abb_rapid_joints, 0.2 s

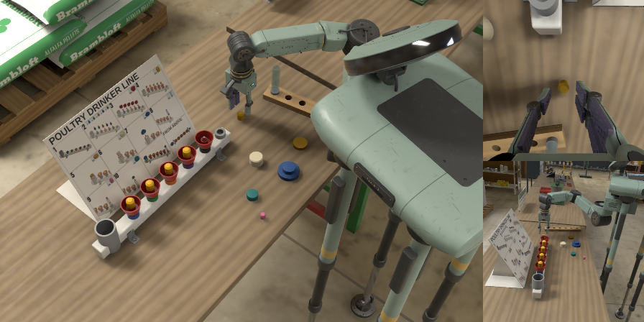R joints 51 98 -79 121 -78 95 -34, 624 77 58, 0 0 -100, 96 26 0, 43. Torso joints 590. Base. Camera -473 857 1528, 50 -35 -79, -58 -81 0
MoveAbsJ [50.6,98.2,-79.4,121.0,-77.6,94.6,-33.6], vmax, fine, tool0;
g_MoveTo 43.0;
Set_torso [590.1];
Set_base [0.0,0.0,0.0];

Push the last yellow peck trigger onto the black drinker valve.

MoveAbsJ [50.6,97.0,-81.6,121.8,-79.7,93.3,-33.3], vmax, fine, tool0;
